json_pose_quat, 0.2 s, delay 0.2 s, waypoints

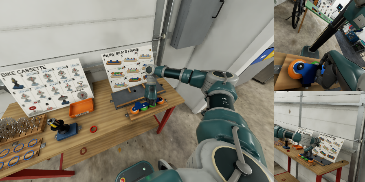R 425 -271 48, 0 -1 -100, -91 42 0, 6, tips 17 32 105, 18 62 107, 7 44 70, -10 41 63, -21 40 56. Base. Head -23 48. Camera 127 -35 575, 62 -26 -74, -39 -92 0
{"arm": {"position": [0.425, -0.271, 0.048], "rotation": [0.002, 0.537, -0.843, 0.002], "gripper": 0.006, "thumb": [0.017, 0.032, 0.105], "index": [0.018, 0.062, 0.107], "middle": [0.007, 0.044, 0.070], "ring": [-0.010, 0.041, 0.063], "little": [-0.021, 0.040, 0.056]}, "base": [0.000, 0.000, 0.000], "head": [-0.396, 0.835]}

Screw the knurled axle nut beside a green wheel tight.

{"arm": {"position": [0.426, -0.272, 0.049], "rotation": [-0.001, 0.117, -0.993, 0.000], "gripper": 0.000, "thumb": [0.018, 0.042, 0.101], "index": [0.020, 0.049, 0.102], "middle": [0.007, 0.044, 0.065], "ring": [-0.010, 0.041, 0.058], "little": [-0.021, 0.040, 0.053]}, "head": [-0.394, 0.835]}
